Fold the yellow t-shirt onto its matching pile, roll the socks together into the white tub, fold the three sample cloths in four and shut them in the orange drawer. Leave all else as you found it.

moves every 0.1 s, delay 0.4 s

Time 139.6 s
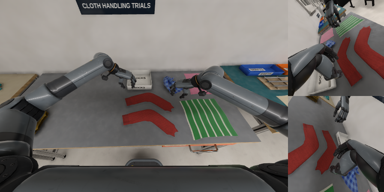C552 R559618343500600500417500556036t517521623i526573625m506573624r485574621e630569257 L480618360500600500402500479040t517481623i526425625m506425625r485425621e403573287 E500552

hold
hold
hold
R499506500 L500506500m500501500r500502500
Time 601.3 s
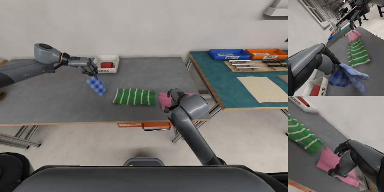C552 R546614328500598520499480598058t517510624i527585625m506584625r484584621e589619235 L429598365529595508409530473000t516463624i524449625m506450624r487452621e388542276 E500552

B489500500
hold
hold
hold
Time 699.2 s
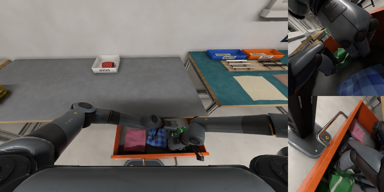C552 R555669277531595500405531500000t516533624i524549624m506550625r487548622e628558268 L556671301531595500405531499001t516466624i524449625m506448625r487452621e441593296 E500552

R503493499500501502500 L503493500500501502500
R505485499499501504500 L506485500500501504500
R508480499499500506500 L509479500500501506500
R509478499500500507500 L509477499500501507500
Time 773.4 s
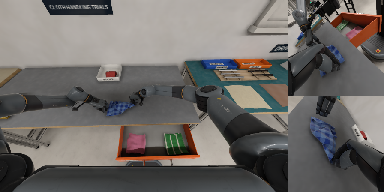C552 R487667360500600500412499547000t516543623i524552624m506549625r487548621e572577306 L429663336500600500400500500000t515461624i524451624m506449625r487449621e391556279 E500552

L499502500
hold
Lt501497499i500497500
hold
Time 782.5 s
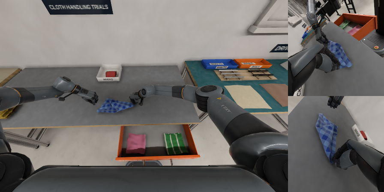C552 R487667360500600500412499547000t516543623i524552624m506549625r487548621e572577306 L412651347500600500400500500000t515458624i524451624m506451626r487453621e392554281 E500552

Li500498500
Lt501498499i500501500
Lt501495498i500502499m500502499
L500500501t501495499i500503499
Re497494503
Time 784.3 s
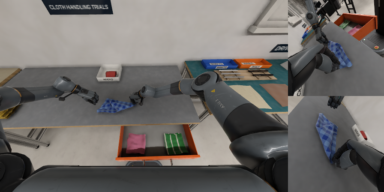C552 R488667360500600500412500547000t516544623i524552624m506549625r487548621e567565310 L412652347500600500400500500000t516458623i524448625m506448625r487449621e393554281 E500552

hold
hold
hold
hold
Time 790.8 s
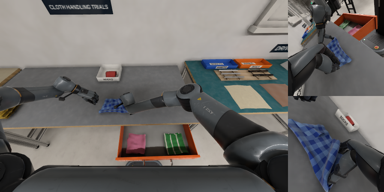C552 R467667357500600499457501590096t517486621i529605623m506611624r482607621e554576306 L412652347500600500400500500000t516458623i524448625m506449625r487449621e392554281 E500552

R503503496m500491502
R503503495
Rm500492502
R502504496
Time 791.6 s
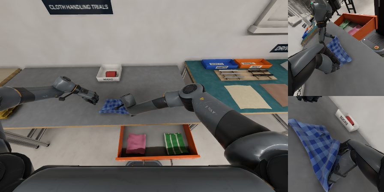C552 R469667354500600499457501590096t517487622i529606623m506607625r482607621e556576306 L412652347500600500400500500000t516458623i524448625m506449625r487449621e392554281 E500552

R502504496
R502504495 Lt501496499
R503503495m500495501
R503503495
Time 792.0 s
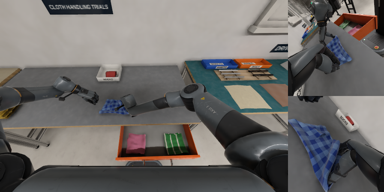C552 R469666353500600499457500590096t517487622i529606623m506606625r482607621e557576307 L412652347500600500400500500000t516458623i524448625m506449625r487449621e392554281 E500552

R503504496
R502504496
R502503496m500496500
R502503495
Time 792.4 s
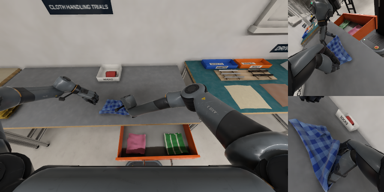C552 R470666352500600499457501590096t517487622i529606623m506606625r482607621e558576307 L412652347500600500400500500000t516458623i524448625m506449625r487449621e393554281 E500552

R502503496
R502503497
hold
Rm500496501
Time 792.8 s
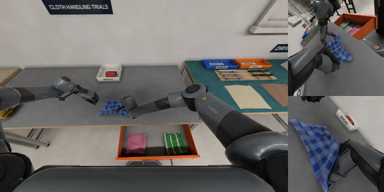C552 R470667350500600499457501590096t517487622i529606623m506606625r482607621e559577307 L412652347500600500400500500000t516458623i524448625m506449625r487449621e393554281 E500552

hold
hold
Rm500497502
Lt501497499
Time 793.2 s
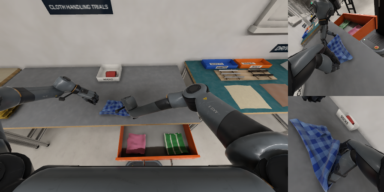C552 R471667350500600499457501590096t517487622i529606623m506607625r482607621e560577307 L412652347500600500400500500000t516458623i524448625m506449625r487449621e392554281 E500552

hold
R501504499
hold
hold
hold
hold
Rm500497500
hold
hold
Rm500497501
hold
hold
Rm500497501
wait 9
Rm500497502
hold
hold
hold
hold
Rm500497500
hold
Rm500498500
hold
hold
hold
hold
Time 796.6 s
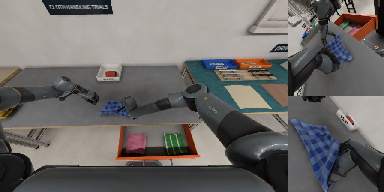C552 R471667349500600499457501590096t517487622i529606623m506607624r482607621e560577307 L412652347500600500400500500000t516458623i524448625m506449625r487449621e392554281 E500552

hold
hold
hold
hold
hold
Rm500497501
hold
hold
hold
hold
Rm500497502
hold
hold
hold
hold
Rm500498500
hold
R501504499498500499500
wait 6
Rm500497501
hold
hold
hold
L506501499500503500500
L512501498500505500500
L516502498500507500500
L517502498500509501500
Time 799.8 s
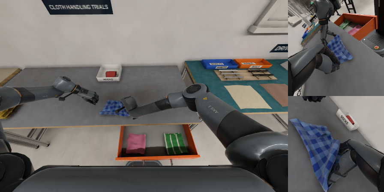C552 R471667349500600499457501590096t517487622i529606623m506607624r482607621e560577307 L412652347500600500400500500000t516458623i524448625m506449625r487449621e392554281 E500552

L519502497500510501500
L520503497500510500500
L520504496500511500500
L520504496500512500500
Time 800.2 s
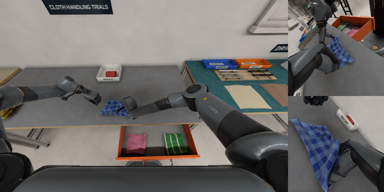C552 R471667349500600499457501590096t517487622i529606623m506607624r482607621e560577307 L417652346500600500400500508000t516458623i524448625m506449625r487449621e393554282 E500552

L520504496500512500500
Rm500496501 L519505496500512500500
L518505495500513501500
L518505495500515501500
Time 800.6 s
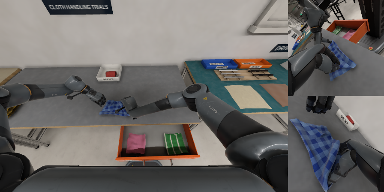C552 R471667349500600499457501590096t517487622i529606623m506607624r482607621e560577307 L425653345500600500403500524000t516458623i524448625m506449625r487449621e395554285 E500552

L518505494500516501500
L517506494500516501500
L516506494500515501500
L514507495500514501500e512500510
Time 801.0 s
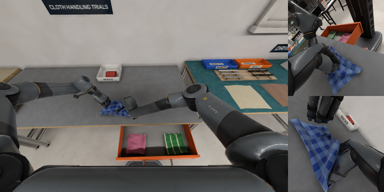C552 R471667349500600499457501590096t517487622i529606623m506607624r482607621e560577307 L434655343500600501409499542000t516458623i524448625m506449625r487449621e399555288 E500552

L511508496500511500500
L509508497500508500500
L507509498500505500500
L505511500
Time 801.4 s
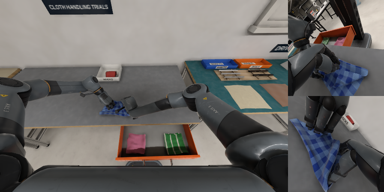C552 R471667349500600499457501590096t517487622i529606623m506607624r482607621e560577307 L441658340499600501422498562000t516458623i524448625m506449625r487449621e403556293 E500552

L503514502
L501515504
L501510503
hold
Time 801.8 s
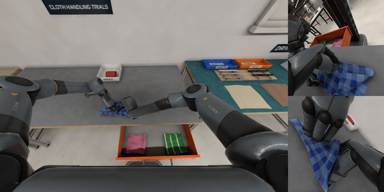C552 R471667349500600499457501590096t517487622i529606623m506607624r482607621e560577307 L444661339499600501429498570000t516458623i524448625m506449625r487449621e407558296 E500552

Rm500496502
hold
L500501500
Rm500496501 L500503501
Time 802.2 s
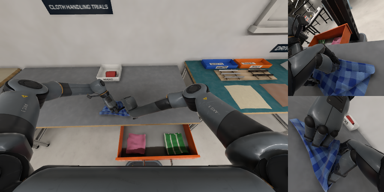C552 R471667349500600499457501590096t517487622i529606623m506607624r482607621e560577307 L445666340499600501429498570000t516458623i524448625m506449625r487449621e410562297 E500552

L500506501
L500507500
L499506500t501491498i499509498m500506499r500504500
L499506501t502486495i499511496m500508498
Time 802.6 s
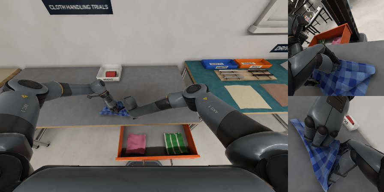C552 R471666349500600499457501590096t517487622i529606623m506607625r482607621e560577307 L445666340499600502429498570000t516458623i524448625m506449625r487449621e410562297 E500552

L499507501i499511496
Rm500496500 L499506501t503485495
R500504501 L498505501i499510496
L498504501
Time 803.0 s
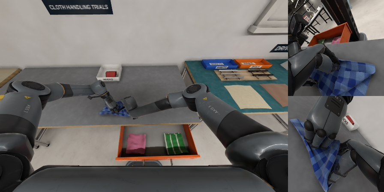C552 R471667350500600499457501590096t517487622i529606623m506607625r482607621e560577307 L445668340499600501429498570000t515458623i524449625m506450625r487450621e411564297 E500552

hold
hold
hold
hold
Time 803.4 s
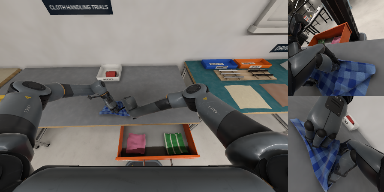C552 R471667350500600499457501590096t517487622i529606623m506607624r482607621e559577307 L445668340499600501429498570000t515458624i524450625m506452625r487452621e411564298 E500552

L499503501
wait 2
Rm500497502
R502502500499500500500
R504501499501501500500
R507501499501501500500 L499504500
R510501500501500501500m500498500
R513501499m500499500
R515501498500500500500m500502499
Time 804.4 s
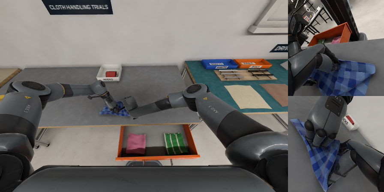C552 R471666349500600500457500590096t517487622i529606623m506607625r482607621e560577307 L445668340499600502429498570000t515458624i524450625m506451625r487452621e411564297 E500552

R518502497t497497499m500503499
R520502498t495494498e517496500
R522502498t493492497e518494500 L497503500
R523501497t491490496e519495499
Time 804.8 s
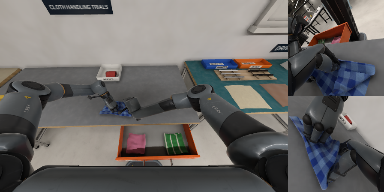C552 R475666349499600502458498591096t520491623i529606623m506604626r482607621e565577306 L445668340500600502429499570000t515458624i524450625m506451625r487452621e411564297 E500552

R523501497t491490496e520496498 L497504500
R520500498e518496498
R519499499500499500500t501501501e517494498
R518496500499498500500t503503502
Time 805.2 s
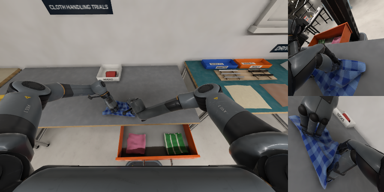C552 R483667347499600502458498591096t519490623i529606623m506607625r482607621e571576306 L445668340500600502429499570000t515458624i524450625m506451625r487452621e411564297 E500552

R516491500499496499500
R514485500498493498500t502502501
R513483501498491499500
R511485501498490499500
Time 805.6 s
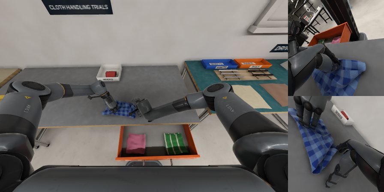C552 R492666346499600502457498590096t514484621i529606623m506607625r482607621e579574305 L445668340499600502429498570000t515458624i524450625m506452625r487452621e411564297 E500552

R509487500499491500500
R508488500499492500500
R508490500499492500500
R507490500500492500500
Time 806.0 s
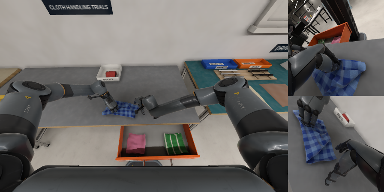C552 R499660346500600500448500585096t517487622i529606623m506607625r482607621e586567305 L445668340499600502429498570000t515458624i524450625m506452625r487452621e411564297 E500552

R507491499500492500500
R506491498500492500500e505483500
R506493499500492500500
R505494499500493500500
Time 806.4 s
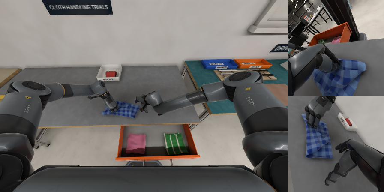C552 R502655346500600499437501578096t517487622i529606623m506607625r482607621e591560305 L445668340499600502429498570000t515458624i524450625m506452625r487452621e411564297 E500552

R504494499499493500500
R503495498499493499500
R502496499500494499500
R501497498500495500500
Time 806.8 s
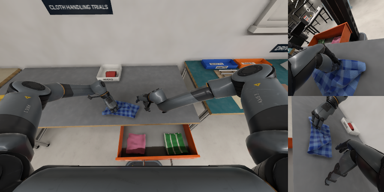C552 R505651345501600500428501570096t517487622i529606623m506607625r482607621e593554305 L445668340499600502429498570000t515458624i524450625m506452625r487452621e411564297 E500552

R501498498500495500500
R501499499499495500500
R500499500499496500500
hold
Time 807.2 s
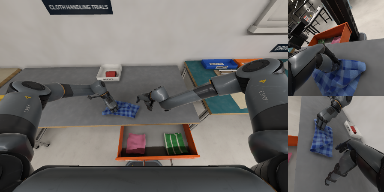C552 R506649344501600500422501562096t517487622i529606623m506607625r482607621e594549305 L445668340499600502429498570000t515458624i524450625m506452625r487453621e411564297 E500552

R500501500500500500500
R500501500
hold
L498504501t502491497i500504499m500499500r500495502
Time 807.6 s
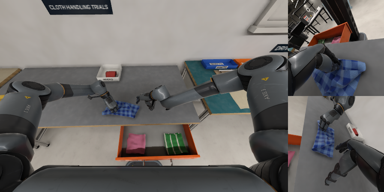C552 R507648343501600499418501557096t517487622i529606623m506607625r482607621e594547305 L445668340499600502429498570000t515458624i524450625m506452625r487452621e411564297 E500552

L497504501t501516503i502480504m500476504r498476505
L496504502t499544501i504455502m500453503r496454503
L496504502t499548499i505450499m500450500r496454499
L497507500t501539495i504456495m500458497
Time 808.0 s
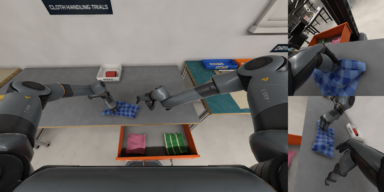C552 R507649343501600499418501558096t517487622i529606623m506607625r482607621e594547305 L445668340499600502429498570000t515458624i524450625m506452625r487452621e411564297 E500552

L498507500500501501500i503468490m500469494r499486497
L498506501i501486495m500475494r499491497
L497504501i500501500m500484495
L497502501i499507503
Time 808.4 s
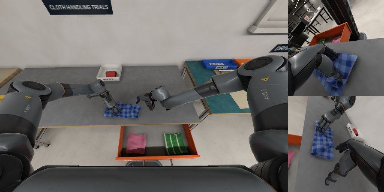C552 R507649343501600499418501558096t517487622i529606623m506607625r482607621e594547305 L444668341500600501429499570074t515499625i528407627m506410627r483405624e411564298 E500552

L498501502i499506503m500501500r500499500
L497501503i499506502m500511504
Li499506502m500513504
L497502503i499505502m500510503
